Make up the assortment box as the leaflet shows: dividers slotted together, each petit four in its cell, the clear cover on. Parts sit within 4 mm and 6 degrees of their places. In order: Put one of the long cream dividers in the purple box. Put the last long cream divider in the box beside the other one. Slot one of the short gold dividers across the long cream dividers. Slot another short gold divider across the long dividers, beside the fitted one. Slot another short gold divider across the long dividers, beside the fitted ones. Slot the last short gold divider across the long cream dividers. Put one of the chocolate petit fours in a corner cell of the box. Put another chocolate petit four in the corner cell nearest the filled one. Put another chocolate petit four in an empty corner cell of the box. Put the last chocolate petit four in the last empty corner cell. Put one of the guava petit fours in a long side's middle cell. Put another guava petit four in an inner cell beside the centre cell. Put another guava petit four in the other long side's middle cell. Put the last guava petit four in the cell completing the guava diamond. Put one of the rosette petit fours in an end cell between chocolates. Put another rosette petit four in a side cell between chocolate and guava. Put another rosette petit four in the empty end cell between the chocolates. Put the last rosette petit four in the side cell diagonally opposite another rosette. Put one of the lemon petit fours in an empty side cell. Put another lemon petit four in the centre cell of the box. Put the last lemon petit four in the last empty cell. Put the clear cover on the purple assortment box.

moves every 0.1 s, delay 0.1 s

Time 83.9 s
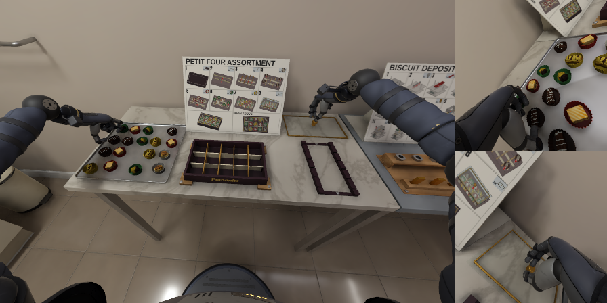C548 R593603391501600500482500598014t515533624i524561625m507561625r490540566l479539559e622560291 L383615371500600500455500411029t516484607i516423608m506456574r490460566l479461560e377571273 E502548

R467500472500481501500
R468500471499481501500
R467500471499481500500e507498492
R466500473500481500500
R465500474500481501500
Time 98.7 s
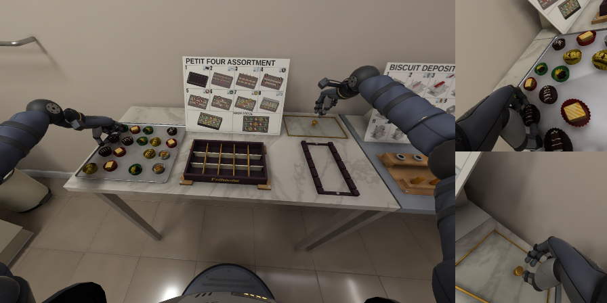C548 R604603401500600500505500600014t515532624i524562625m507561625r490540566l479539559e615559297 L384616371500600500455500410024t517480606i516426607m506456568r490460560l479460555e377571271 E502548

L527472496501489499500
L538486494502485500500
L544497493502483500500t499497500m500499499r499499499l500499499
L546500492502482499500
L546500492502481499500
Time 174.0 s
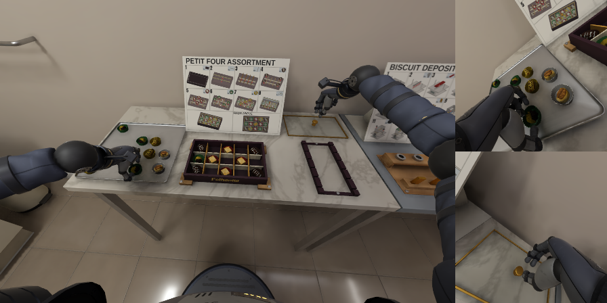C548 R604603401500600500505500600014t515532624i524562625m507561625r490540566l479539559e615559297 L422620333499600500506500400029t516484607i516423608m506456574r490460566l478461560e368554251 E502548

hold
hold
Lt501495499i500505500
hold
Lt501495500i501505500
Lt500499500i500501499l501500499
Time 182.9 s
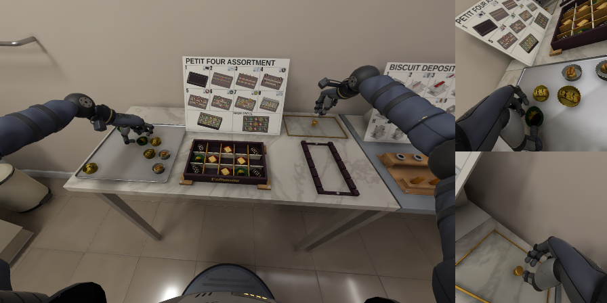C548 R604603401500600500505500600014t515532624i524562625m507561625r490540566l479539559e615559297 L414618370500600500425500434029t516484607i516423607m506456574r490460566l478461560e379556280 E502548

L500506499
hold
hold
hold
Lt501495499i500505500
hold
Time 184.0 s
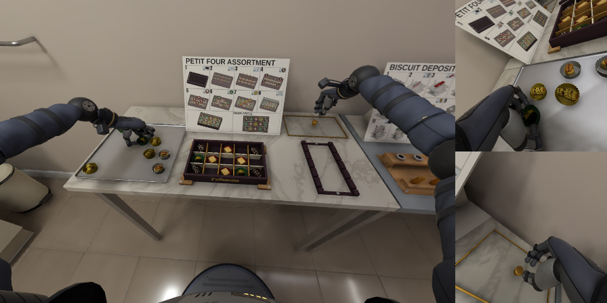C548 R604603401500600500505500600014t515532624i524562625m507561625r490540566l479539559e615559297 L414620369500600500425500434024t516481607i517426607m506456572r490460564l479461558e379557280 E502548

L500499500i500504499m500500497r500500497l500500497
L499494500m500500497r500500497
L499486500m500500497r500500497l500500498
L506476498m500500497r500499497l501499498
L516468496500498500500
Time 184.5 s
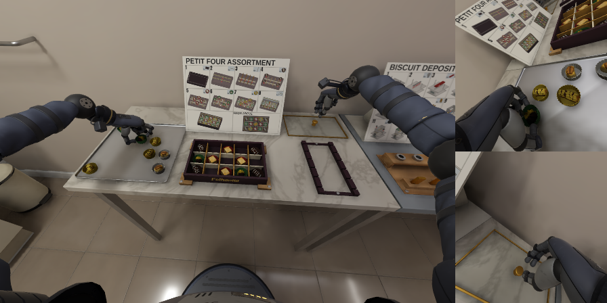C548 R604603401500600500505500600014t515532624i524562625m507561625r490540566l479539559e615559297 L415615369500600500425500434024t516480606i516426607m506456567r490460560l479460554e379555279 E502548

L530472493500496500500m500499498r500499498l500499498
L542486489500495500500e500488499
L550497487500494500500
L553500487500493500500m500500499r500499499l500499500
L553500486500493499500
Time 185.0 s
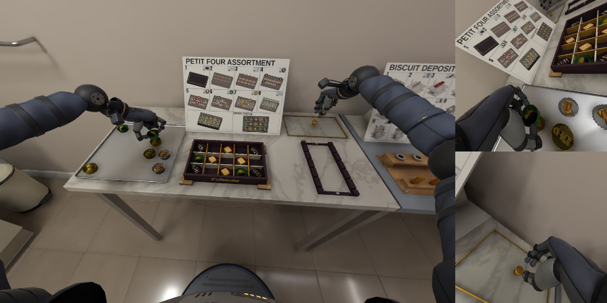C548 R604603401500600500505500600014t515532624i524562625m507561625r490540566l479539559e615559297 L434608365499600500430500428024t516480606i516426607m506455565r490459558l478459552e379550279 E502548

L553499486500493499500e511492515
L552499487500493499500e514489518
L553500487500493500500
L552500486500493500500
L552500486500492500500
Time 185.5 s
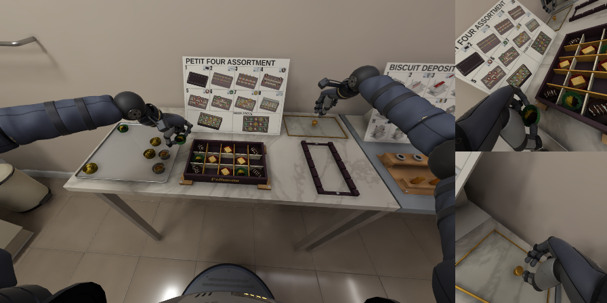C548 R604603401500600500505500600014t515532624i524562625m507561625r490540566l479539559e615559297 L465607358500600501441500419024t516480606i516426607m506455564r490458557l478458552e387545290 E502548

L552500487500492499500
L553500487500493499500e534494529
L553499487500493500500
L553499487500493500500
L553500486500493500500
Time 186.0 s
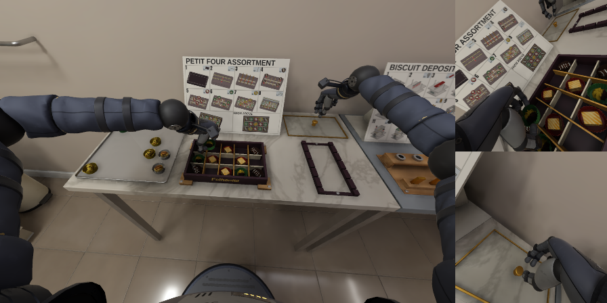C548 R604603401500600500505500600014t515532624i524562625m507561625r490540566l479539559e615559297 L493607351500600501452500412024t516480606i516426607m506455564r490458557l478458552e405543305 E502548

L552500486500493500500e546499524
L552500486500493499500e550498521
L552499487500493499500e554499518
L550501487500493500500e552500514
L546504488500494500500
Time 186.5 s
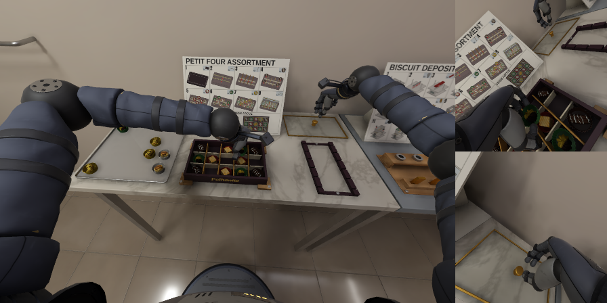C548 R604603401500600500505500600014t515532624i524562625m507561625r490540566l479539559e615559297 L521607345500600500464500407024t516480606i516426607m506455564r490458557l478458552e432543317 E502548

L533509491500496500500
L516514496500498500500
L504513499
L499507500
hold
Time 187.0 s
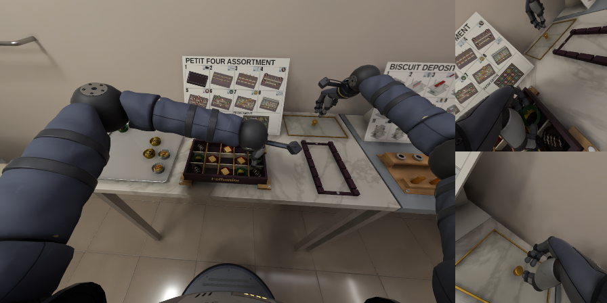C548 R604603401500600500505500600014t515532624i524562625m507561625r490540566l479539559e615559297 L530612342500600500468500405024t516480606i516426607m506455564r490458557l478458552e442546318 E502548

hold
hold
L500501499500498500500
L499503498500496500500
L499506498
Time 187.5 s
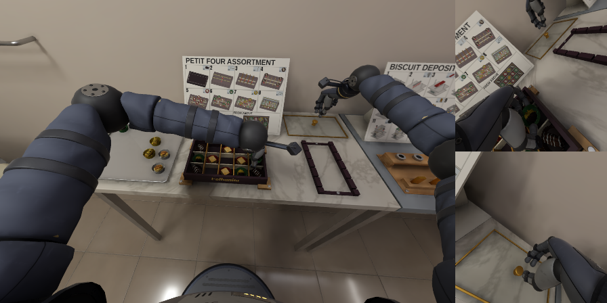C548 R604603401500600500505500600014t515532624i524562625m507561625r490540566l479539559e615559297 L530613342500600500470500404024t516480606i516426607m506455564r490458557l478458552e443547319 E502548

L500507499500498500500
L500505499
hold
L500500500
hold
Lt501498499
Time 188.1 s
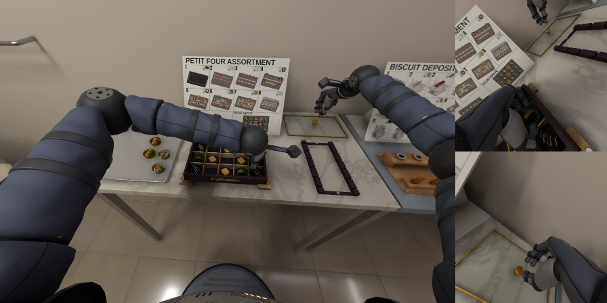C548 R604603401500600500505500600014t515532624i524562625m507561625r490540566l479539559e615559297 L529615342500600500472500404024t516480606i516426607m506455564r490458557l478458552e443548319 E502548

Lt500499500i500501500
Lt499501500i500499500
Lt499502501i500498500
Li500498500
Lt499502500
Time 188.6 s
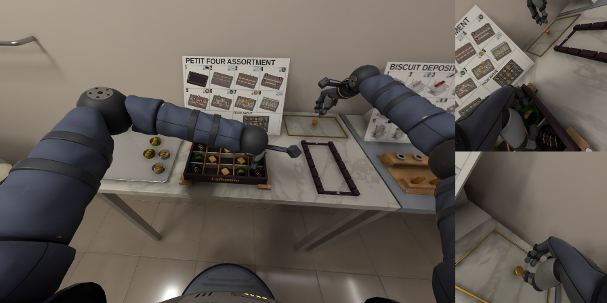C548 R604603401500600500505500600014t515532624i524562625m507561625r490540566l479539559e615559297 L529615342500600500472500404027t516482607i516424608m506455564r490458557l478458552e443548319 E502548

L500498500t500501500m500500502r500500501l500501501
L498490500i500499500m500501505r500500502l501502503
L494483502m500500506r500502506l500501502e493488499
L478483507m500500506r500501505l500500502e478487497
L461488513500499500500m500500505r500501504l500500502e463491494
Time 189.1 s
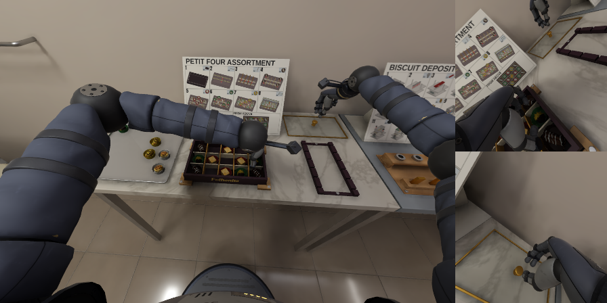C548 R604604401500600500505500600014t515532624i524562625m507561625r490540566l479539559e615560297 L528611342500600500472500404028t516483607i516423608m506456570r490460562l478460555e442547318 E502548

L450495517500498500500e452494490
L447498519r500500502l500500502
L447500519500499500500r500500502
L448500518500498500500l500500502
L448501518e459500481
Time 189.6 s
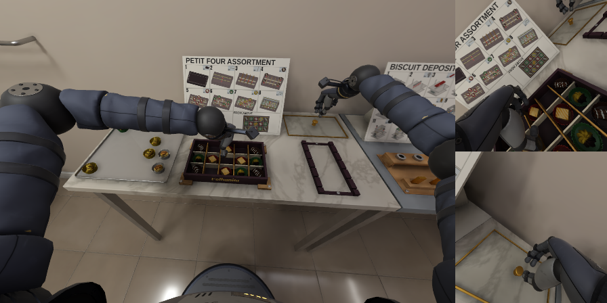C548 R604603401500600500505500600014t515532624i524562625m507561625r490540566l479539559e615559297 L498608352500600501475501403028t516483607i516423608m506456574r490460566l478460558e414544311 E502548

L447501518499499500500l501501502e462499479
L447500519500498500500e463500477
L447500518e466501476
L448501518500499500500
L448501518500499500500
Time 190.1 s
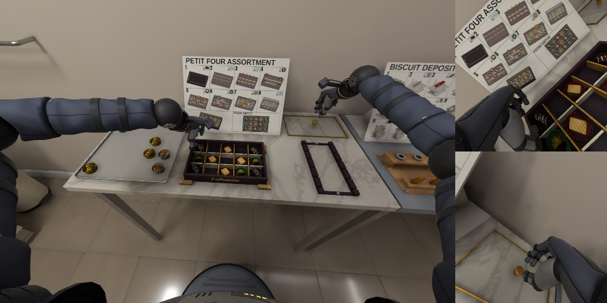C548 R604603401500600500505500600014t515532624i524562625m507561625r490540566l479539559e615559297 L470609362500600500477501403028t516483607i516423608m506456574r490460566l479461560e395545298 E502548

L448501518500498500500
L447500518
L448500519500498501500e483499481
L448500519
L448500518500498500500
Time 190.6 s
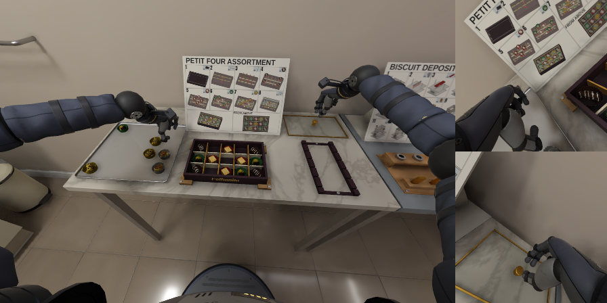C548 R604603401500600500505500600014t515532624i524562625m507561625r490540566l479539559e615559297 L442609371500600500480500402028t516483607i516423608m506456574r490460566l479461560e385546287 E502548

L447501518
L447501518500499500500
L447501518500498500500e495503494
L448501518e498501498
L448500519501499501500
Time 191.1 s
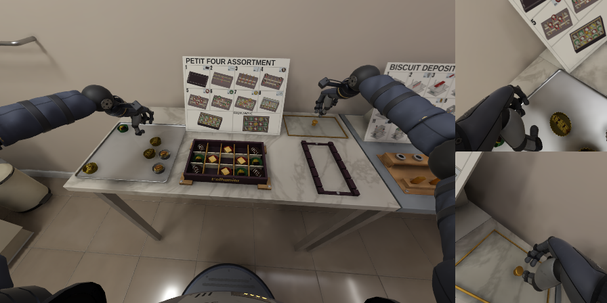C548 R604603401500600501505499600014t515532624i524562625m507561625r490540566l479539559e615559297 L414610380501600500483500401028t516483607i516423608m506456574r490460566l479461560e381549283 E502548

L448501518501499501500
L448501518500498500500
L451503517500498500500
L458507515
L474512509
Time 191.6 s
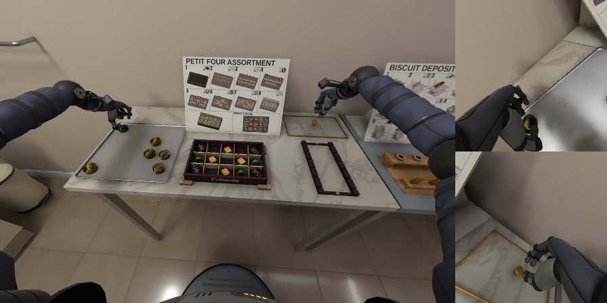C548 R604603401500600500505500600014t515532624i524562625m507561625r490540566l479539559e615559297 L388612389501600500485500401028t516483607i516423608m506456574r490460566l479461560e384554287 E502548

L489515504
L497510501
hold
hold
L500500500
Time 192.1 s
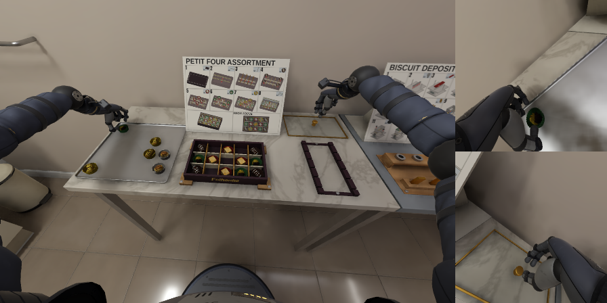C548 R604603401500600500505500600014t515532624i524562625m507561625r490540566l479539559e615559297 L385616390500600500485500401028t516483607i516423608m506456574r490460566l479461560e385556288 E502548

L500500500
L500502500
L501506499
L501510498
L500510499e501499500
L499508499e501498502
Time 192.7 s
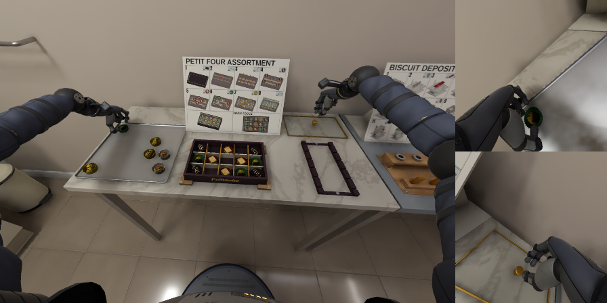C548 R604603401500600500505500600014t515532624i524562625m507561625r490540566l479539559e615559297 L385618390500600500485500401028t516483607i516423608m506456574r490460566l479461560e385557288 E502548

L500504500
hold
hold
hold
Lt501494499i500505500
hold
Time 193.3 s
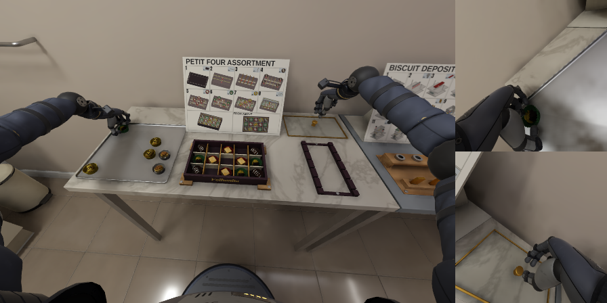C548 R604604401500600500505500600014t515532624i524562625m507561625r490540566l479539559e615559297 L385621390500600500485500401028t516483607i516423608m506456574r490460566l479461560e385557289 E502548

Li501505500
Lt500500499i500502499
Lt500498499i501504498m500500497r500500497l500500498
hold
Lt500496499m500500497r500500497l501500497
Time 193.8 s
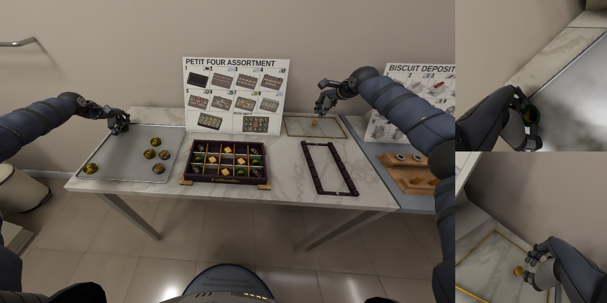C548 R604604401500600500505500600014t515532624i524562625m507561625r490540566l479539559e615559297 L385621390500600500485500401024t516481606i517426607m506456572r490460564l479461559e385557288 E502548

L500499499m500500497r500500497
L500494499i500503500m500500497l501500498
L500485499m500500497r500500497l500500498
L506475498500501500500
L517468495500504500500t500497500m500500497r499499498l500500498
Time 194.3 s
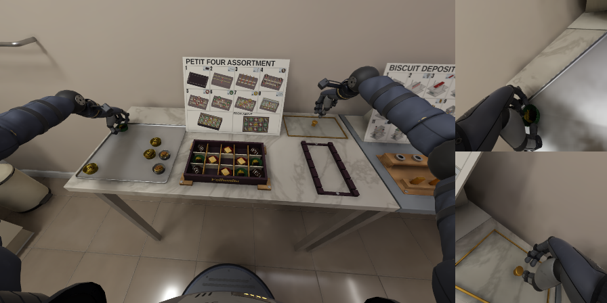C548 R604604401500600500505500600014t515532624i524562625m507561625r490540566l479539559e615559297 L385617389500600500485500401024t516480606i516425608m506456568r491460560l479461555e384554287 E502548

L531473490500508500500
L543486486500511500500
L550497483500513500500r500499499l500499499
L553500483500514500500
L553500483499514500500e500497499
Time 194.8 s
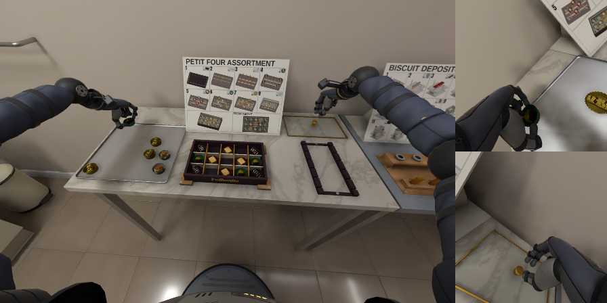C548 R604604401500600500505500600014t515532624i524562625m507561625r490540566l479539559e615559297 L405608383500600501468501405024t516480606i516426608m506456565r490459558l479460553e381551283 E502548

L553500483499514500500m500499499r500499499l500499499e502496502
L553499483500514499500e504497506
L553500483500514499500e505498507
L552500483500514500500e507498509
L552500483499514500500e509497511
